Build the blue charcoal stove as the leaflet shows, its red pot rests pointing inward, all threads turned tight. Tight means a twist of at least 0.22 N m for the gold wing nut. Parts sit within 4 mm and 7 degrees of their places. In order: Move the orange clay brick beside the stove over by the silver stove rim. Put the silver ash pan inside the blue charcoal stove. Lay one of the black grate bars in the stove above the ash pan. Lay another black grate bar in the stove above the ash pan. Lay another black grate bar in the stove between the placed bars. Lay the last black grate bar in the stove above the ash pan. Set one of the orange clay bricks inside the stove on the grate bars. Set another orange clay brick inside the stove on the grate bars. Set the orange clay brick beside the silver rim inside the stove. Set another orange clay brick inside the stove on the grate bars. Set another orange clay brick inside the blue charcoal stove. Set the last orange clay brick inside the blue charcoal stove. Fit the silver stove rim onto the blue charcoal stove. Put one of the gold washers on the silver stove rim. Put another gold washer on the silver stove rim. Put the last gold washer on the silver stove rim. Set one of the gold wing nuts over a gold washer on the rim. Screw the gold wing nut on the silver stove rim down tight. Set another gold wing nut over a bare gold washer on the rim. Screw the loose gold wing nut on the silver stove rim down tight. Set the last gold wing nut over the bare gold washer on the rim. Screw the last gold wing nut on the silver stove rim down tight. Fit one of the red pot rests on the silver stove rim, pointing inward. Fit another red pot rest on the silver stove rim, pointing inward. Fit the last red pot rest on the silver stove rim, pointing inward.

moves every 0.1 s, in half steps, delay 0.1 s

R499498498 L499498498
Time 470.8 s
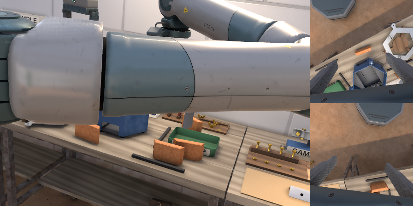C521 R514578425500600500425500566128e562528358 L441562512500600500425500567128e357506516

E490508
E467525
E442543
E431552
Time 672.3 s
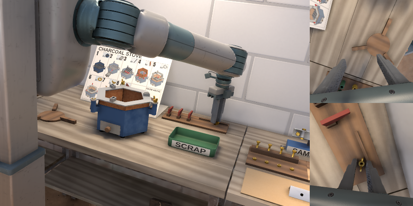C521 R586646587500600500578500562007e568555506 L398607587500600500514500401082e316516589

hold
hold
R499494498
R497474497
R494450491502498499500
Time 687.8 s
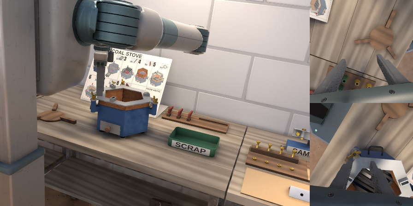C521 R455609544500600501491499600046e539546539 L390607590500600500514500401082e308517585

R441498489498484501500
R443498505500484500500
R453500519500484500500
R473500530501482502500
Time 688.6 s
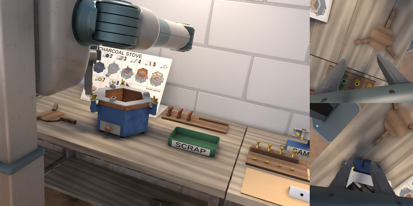C521 R444610547500600499471501596046e529546545 L390607590500600500514500401082e308517585

R551498513502484499500
R552500500502482499500
R545500484500482500500
R529500467500482500500
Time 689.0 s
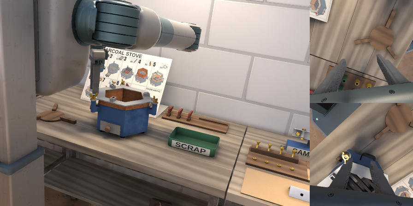C521 R450609550500600500464500593046e534545542 L389607590500600500514500401082e308517585

R511498458500482500500
R491498451500482500500
R472498452500482500500
R458498458499482498500
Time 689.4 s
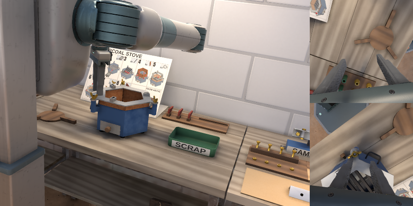C521 R453610544500600500454500589046e536545541 L390607590500600500514500401082e308517585

R448500468499482498500
R444500484500484500500
R450500499498484501500e451498526
R463498516499484502500e469492517
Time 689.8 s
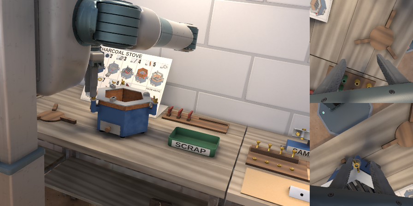C521 R446610540501600500447500584046e530545545 L390607590500600500514500401082e308517585

R479498529501482502500
R496498540501482502500
R512498544502482501500
R529498540500484500500
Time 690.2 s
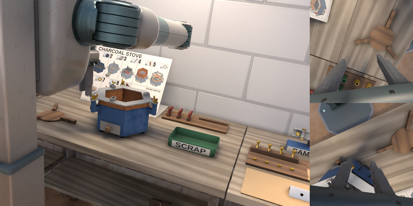C521 R441610543500600500439501579046e526544547 L390607590500600500514500401082e308517585

R541498530502484499500
R548498518502482499500
R548498500502482499500
R538498479502482499500
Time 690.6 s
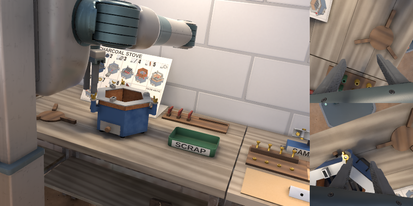C521 R447610549500600500431500573046e532543544 L390607590500600500514500401082e308517585

R524500465500482500500
R506500453500482500500
R492500448500480500500
R495500452500472500500
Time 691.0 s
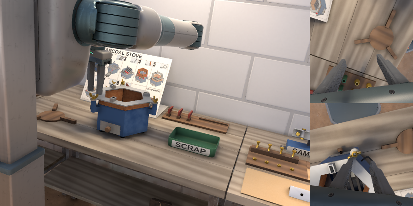C521 R450610544500600500425500566046e535543543 L390607590500600500514500401082e308517585

R506500459499462498500
R509508473499452498500
R508514485500452500500
R504514493498462501500
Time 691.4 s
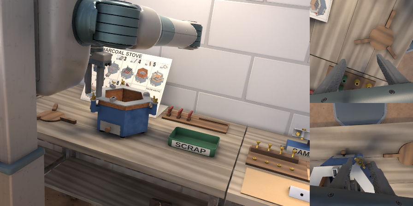C521 R450610539500600500415500552046e534543543 L390607590500600500514500401082e308517585

R503510495
hold
hold
hold
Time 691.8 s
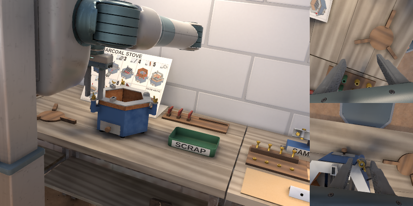C521 R451612538500600500407500537046e535544542 L390607590500600500514500401082e308517585

hold
R501498498500500500469
hold
hold
hold
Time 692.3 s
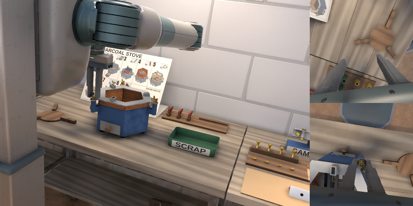C521 R451612539500600499407500537015e535544542 L389607590500600500514500401082e308517585

R501498498502524499500
R501498498502566499500
R501498498502606499500
R501498498500630500497
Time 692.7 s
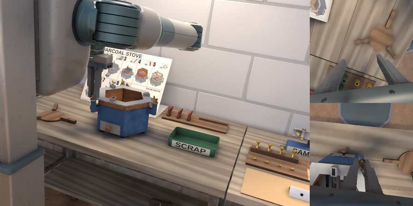C521 R451612539500600500412500547015e535544542 L390607590500600500514500401082e308517585

R501498498500640500509e500528494
R503500495500642500500
R503500495500644500500
R501500496500644500500
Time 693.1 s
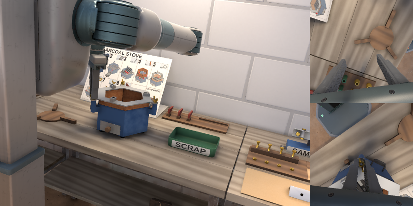C521 R451612539500600500464500593015e535549542 L390607590500600500514500401082e308517585

R501500496500646500500e500528494
R503500495500646500500
R503500495500624500496
R503500495500584500500
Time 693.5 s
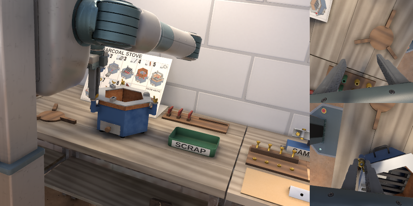C521 R451612539500600500547500588019e534554541 L390607590500600500514500401082e308517585

hold
hold
hold
hold
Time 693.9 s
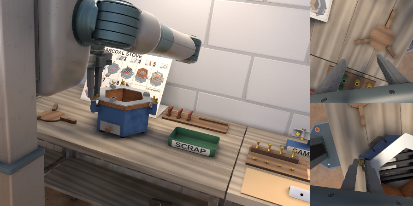C521 R451612539500600500566500575019e534555540 L390607590500600500514500401082e308517585

hold
hold
hold
R503500495500506500511
hold
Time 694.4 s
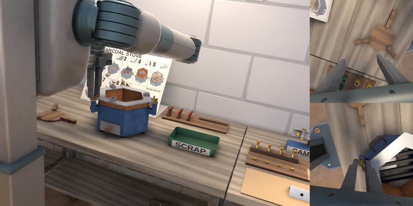C521 R451612539500600500567500574019e534555540 L390607590500600500514500401082e308517585

hold
hold
R500486500
R502464499e502462508
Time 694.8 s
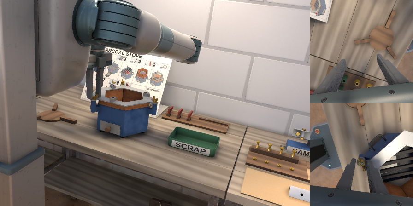C521 R451612538500600500569500572030e535555540 L390607590500600500514500401082e308517585

R509444504500494500500e511428509
R522436511500486500500e523414502
R544448525498474501500e549424483
R569466541498458501500
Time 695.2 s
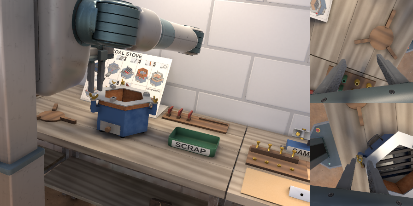C521 R452605540500600500566500575030e536547541 L389607590500600500514500401082e308517585

R596484557496444501500
R617494572499430502500
R629500579499422502500
R636502583499418502500
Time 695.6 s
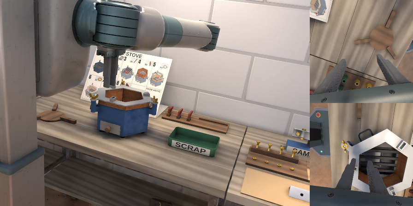C521 R470602550499600498536502593030e552540530 L390607590500600500514500401082e308517585

R637504585499416502500
R639504587499414502500
R639504587501414502500e549486443
R639504587501414502500
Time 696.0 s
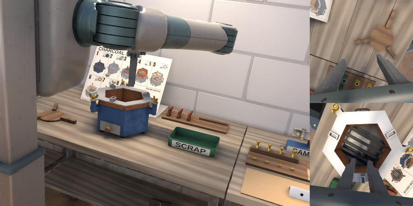C521 R488603562499600497497503600030e560539521 L390607590500600500514500401082e308517585

R639514585501416502500
R636530583501418504500
R632550581501418504500
R629570579501420504500
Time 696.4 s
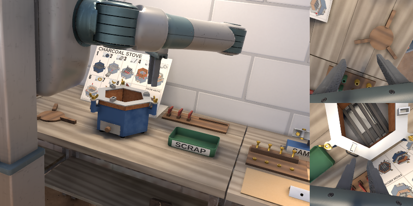C521 R510605576498600495454503589030e566538514 L390607590500600500514500401082e308517585

R625582578501422502500
R622590577501424502500
R615588573501428502500
R606584564501434502500
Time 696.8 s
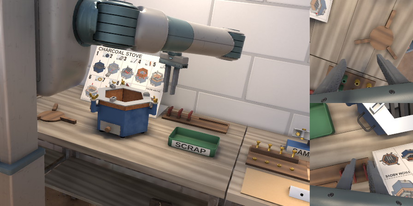C521 R529618588497600494422502563030e565543514 L390607590500600500514500401082e308517585

R589572553502444501500
R567558540502458501500
R542540526502472499500
R521522515502484499500
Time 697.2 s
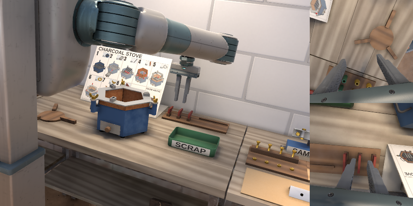C521 R544630597497600493407500536030e561548518 L390607590500600500514500401082e308517585

hold
hold
R499500498
hold
hold
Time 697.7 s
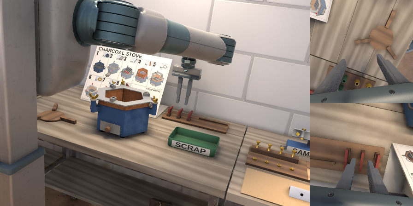C521 R545631598498600493406500533030e560549519 L390607590500600500514500401082e308517585

hold
hold
R498498499
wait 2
R497516497500502500490
R497534497
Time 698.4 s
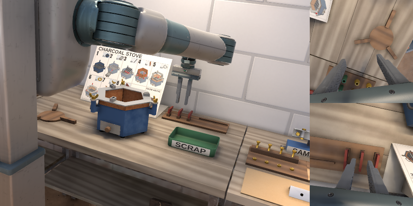C521 R545631598498600493406500533030e560549519 L390607590500600500514500401082e308517585

R497554495498502501500
R497562497
R498556499
R499544498
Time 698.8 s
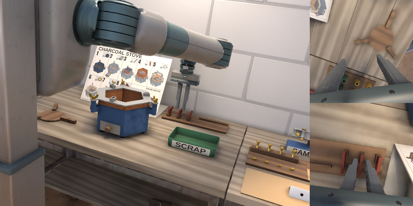C521 R544640598497600492406500534020e558554520 L390607590500600500514500401082e308517585

R501526498
hold
hold
hold
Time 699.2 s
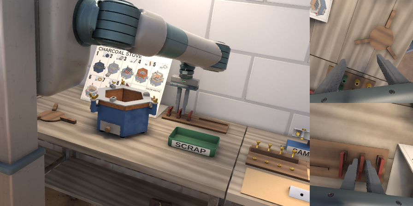C521 R544644598498600492406500534020e557555521 L390607590500600500514500401082e308517585

hold
R499498498500500500480
hold
hold
hold
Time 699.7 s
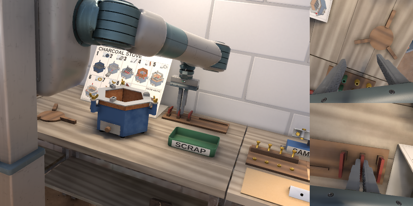C521 R544644598498600492406500534007e557556521 L390607590500600500514500401082e308517585

R499494498
R498474499
R495448497502502499500
R484416496501512498500
R467394494501524498500
R442382493499542498500
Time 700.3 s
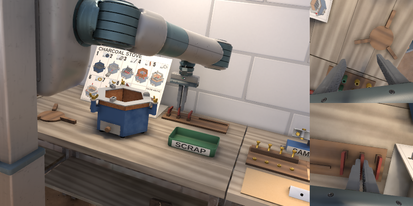C521 R544638598498600493407501536007e559553520 L390607590500600500514500401082e308517585

R417378491499560496500
R398382490499574496500
R385388489501582496500e486448526
R377404488501588496500
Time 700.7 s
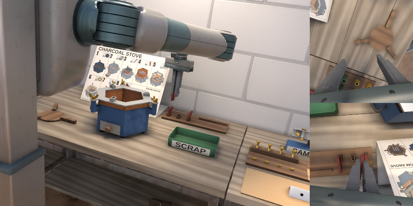C521 R531618597499600494423503564007e560542521 L390607590500600500514500401082e308517585

R372422487501592496500
R370438485501596496500
R370448487501596496500
R370452487501598496500
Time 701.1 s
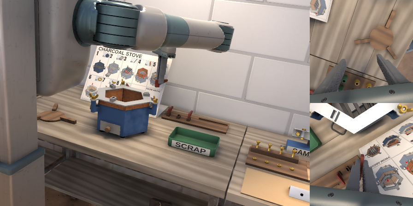C521 R513607596499600496457504590007e557538525 L390607590500600500514500401082e308517585

R368456486503598497500
R369462484503598497500
R373468474503596497500
R382480453501596498500
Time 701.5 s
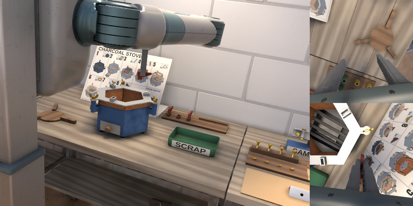C521 R493600595500600497508503600007e550536532 L390607590500600500514500401082e308517585

R392490430502594499500
R405498416502588499500
R419502414502578499500
R437502428502562499500
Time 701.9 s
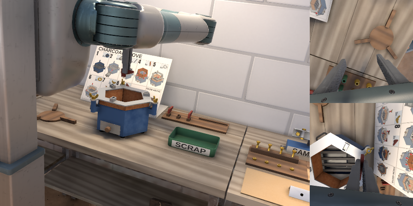C521 R475598586500600499555501584007e544536537 L389607590500600500514500401082e308517585

R454502446500546500500
R472500466500528500500
hold
hold
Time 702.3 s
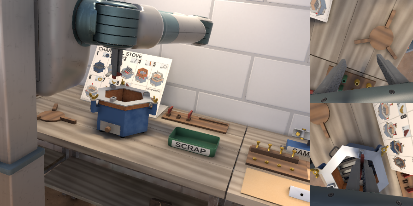C521 R466598577500600500576500564007e541537539 L390607590500600500514500401082e308517585

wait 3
R501498498
hold
R503498497
hold
R503498497
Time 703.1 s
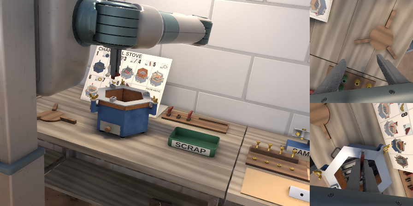C521 R466598576500600500578500563007e541537539 L390607590500600500514500401082e308517585

hold
hold
R502506499508502500500
R502512499515502500500
R501520498522502498500
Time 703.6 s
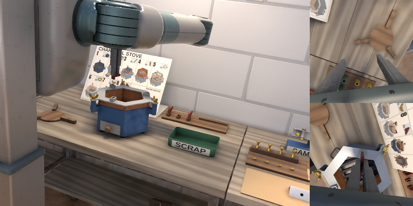C521 R466599577501600501578499562007e542537539 L390607590500600500514500401082e308517585

R499524498526502495500
R499524496524502496500
R499522496519502495500
R501518496
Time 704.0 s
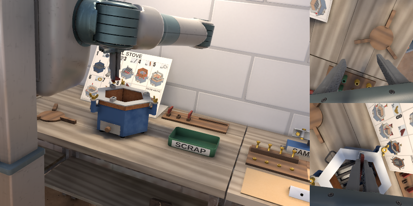C521 R466603577503599514579489561007e543539537 L390607590500600500514500401082e308517585

R501514498
R499508498
R499504496
R498502494
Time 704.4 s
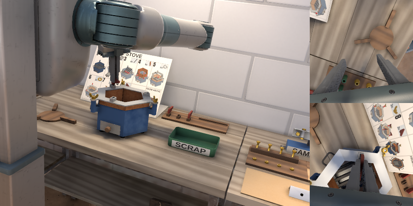C521 R466605577504598517579486560007e543541537 L390607590500600500514500401082e308517585

R500500492
R502500491
R502500493496500501500
R503502497490498503500
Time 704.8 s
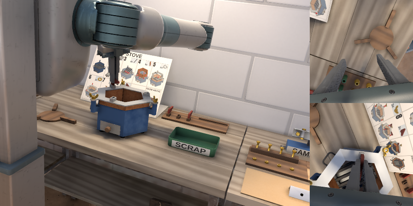C521 R466606576504598517579486560007e543541537 L390607590500600500514500401082e308517585

R504502499485498504500
R504504499486498504500
R504502499490500503500
hold
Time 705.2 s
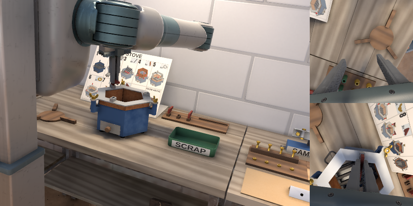C521 R466606576502599511578492561007e543542537 L389607590500600500514500401082e308517585

hold
hold
hold
R501502498492500500500
R502508499486500502500
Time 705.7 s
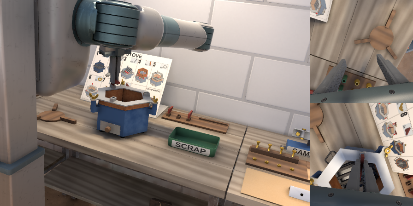C521 R466606576501600509579494561007e543542537 L390607590500600500514500401082e308517585

R502512499485500504500
R502514499488500503500
hold
hold
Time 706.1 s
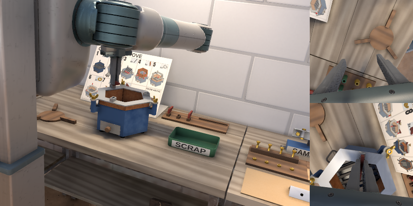C521 R466609577499600502579499562007e542543537 L390607590500600500514500401082e308517585

R501500498
hold
hold
R501500498500500500511
hold
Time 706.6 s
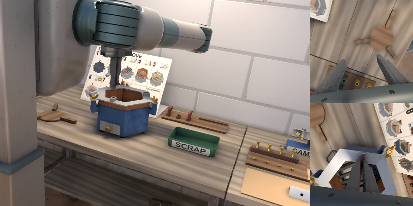C521 R466609577499600501579500562010e542544537 L390607590500600500514500401082e308517585

hold
hold
R501484498
R501460498e501468504
R510440499500494500500e508458500
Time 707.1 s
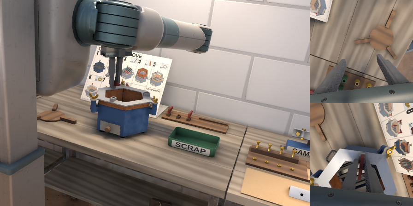C521 R466609577500600501579500562018e542544538 L390607590500600500514500401082e308517585

R523432500500486500500
R545444506498470501500
R573464511498450501500
R602490518498432501500
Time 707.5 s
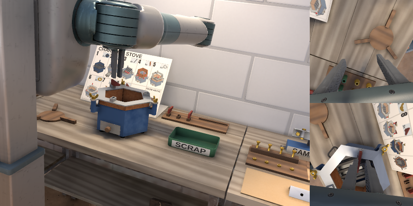C521 R468600577499600501575500567018e544537537 L389607590500600500514500401082e308517585

R624514521498418501500
R637528523498410501500
R643538524498404501500
R644542525498402501500
